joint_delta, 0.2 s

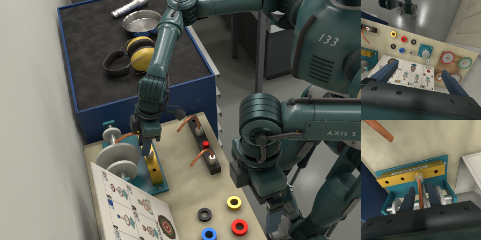R joints 90 19 -100 77 -102 73 -116, 577 -72 102, 26 -1 -96, 4 100 0, 30. L joints -29 130 38 93 124 -91 26, 442 344 339, 0 0 -100, 0 100 0, 110. Torso joints 441. Base. Camera 653 725 997, -16 -68 -71, -94 33 -10

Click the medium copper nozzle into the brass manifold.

R514518502550500514528500 L501499500501500500501500
